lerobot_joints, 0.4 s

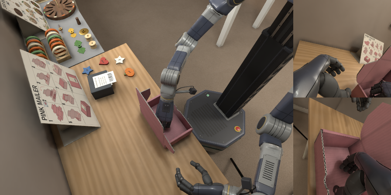R joints 13 34 -49 80 32 -71 -15, 515 -1 27, -3 -9 -100, 63 77 -9, 46, tips 15 16 125, 21 77 125, 4 77 125, -13 78 121, -27 80 109. L joints 28 35 2 60 71 -83 -13, 589 231 137, -1 -90 -43, -99 5 -9, 46, tips 15 -16 124, 21 -77 125, 4 -78 126, -13 -78 122, -28 -80 109. Torso joints 598. Base. Camera 728 247 832, -21 -44 -87, -87 50 -5
{"right_j1.pos": 13.0, "right_j2.pos": 34.4, "right_j3.pos": -49.3, "right_j4.pos": 79.6, "right_j5.pos": 31.9, "right_j6.pos": -70.7, "right_j7.pos": -14.8, "right_grip.pos": 47, "right_thumb_x.pos": 14.8, "right_thumb_y.pos": 16.5, "right_thumb_z.pos": 124.5, "right_index_x.pos": 21.0, "right_index_y.pos": 76.9, "right_index_z.pos": 125.4, "right_middle_x.pos": 4.0, "right_middle_y.pos": 77.1, "right_middle_z.pos": 125.1, "right_ring_x.pos": -12.7, "right_ring_y.pos": 77.6, "right_ring_z.pos": 121.5, "right_little_x.pos": -27.2, "right_little_y.pos": 79.9, "right_little_z.pos": 109.3, "left_j1.pos": 27.7, "left_j2.pos": 34.9, "left_j3.pos": 2.0, "left_j4.pos": 59.8, "left_j5.pos": 71.1, "left_j6.pos": -83.0, "left_j7.pos": -13.3, "left_grip.pos": 48, "left_thumb_x.pos": 15.1, "left_thumb_y.pos": -16.4, "left_thumb_z.pos": 123.9, "left_index_x.pos": 21.1, "left_index_y.pos": -77.3, "left_index_z.pos": 125.5, "left_middle_x.pos": 3.7, "left_middle_y.pos": -77.5, "left_middle_z.pos": 125.5, "left_ring_x.pos": -12.8, "left_ring_y.pos": -77.9, "left_ring_z.pos": 121.7, "left_little_x.pos": -27.8, "left_little_y.pos": -79.7, "left_little_z.pos": 109.1, "t1.pos": 597.7, "forward.pos": 0.0, "left.pos": 0.0, "turn_left.pos": 0.0}

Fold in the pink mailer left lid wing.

{"right_j1.pos": 13.3, "right_j2.pos": 32.3, "right_j3.pos": -49.8, "right_j4.pos": 78.4, "right_j5.pos": 30.9, "right_j6.pos": -67.9, "right_j7.pos": -15.9, "right_grip.pos": 48, "right_thumb_x.pos": 14.9, "right_thumb_y.pos": 16.6, "right_thumb_z.pos": 124.6, "right_index_x.pos": 21.0, "right_index_y.pos": 77.0, "right_index_z.pos": 125.4, "right_middle_x.pos": 3.7, "right_middle_y.pos": 77.1, "right_middle_z.pos": 125.0, "right_ring_x.pos": -12.6, "right_ring_y.pos": 77.7, "right_ring_z.pos": 121.4, "right_little_x.pos": -27.2, "right_little_y.pos": 79.8, "right_little_z.pos": 109.4, "left_j1.pos": 20.5, "left_j2.pos": 38.4, "left_j3.pos": 6.0, "left_j4.pos": 46.9, "left_j5.pos": 76.9, "left_j6.pos": -71.3, "left_j7.pos": -11.3, "left_grip.pos": 48, "left_thumb_x.pos": 15.3, "left_thumb_y.pos": -16.2, "left_thumb_z.pos": 123.9, "left_index_x.pos": 20.9, "left_index_y.pos": -77.8, "left_index_z.pos": 125.3, "left_middle_x.pos": 3.8, "left_middle_y.pos": -77.6, "left_middle_z.pos": 125.7, "left_ring_x.pos": -12.8, "left_ring_y.pos": -77.9, "left_ring_z.pos": 121.7, "left_little_x.pos": -28.0, "left_little_y.pos": -79.8, "left_little_z.pos": 109.1, "t1.pos": 597.5, "forward.pos": -0.1, "left.pos": 0.0, "turn_left.pos": 0.0}
